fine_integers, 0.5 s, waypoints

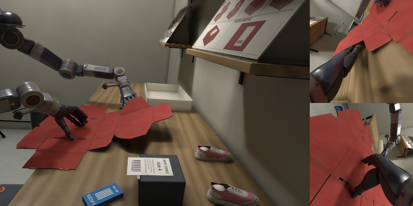R 466 -118 812, 54 1 -84, 4 100 4, 96, tips 13 -14 122, 19 106 124, 4 106 125, -13 107 122, -28 104 102. L 678 142 810, 36 -16 -92, -13 97 -22, 30, tips 55 -104 75, 27 -144 97, 4 -153 102, -18 -145 98, -39 -120 88. Base. Camera 690 -889 1193, 10 95 -30, 99 -8 9
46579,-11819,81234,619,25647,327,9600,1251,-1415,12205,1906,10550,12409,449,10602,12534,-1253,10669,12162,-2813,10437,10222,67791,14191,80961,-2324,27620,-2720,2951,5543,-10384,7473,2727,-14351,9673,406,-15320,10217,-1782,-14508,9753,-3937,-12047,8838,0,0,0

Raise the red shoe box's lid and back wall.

46630,-11918,79913,557,25846,222,9009,2576,-644,12514,2743,10573,12404,403,10567,12536,-1256,10666,12164,-2815,10434,10224,66288,14074,86242,1017,25727,-3606,2999,5559,-10431,7441,2616,-14442,9558,433,-15290,10190,-1775,-14506,9756,-3940,-12291,8488,-4,-10,2
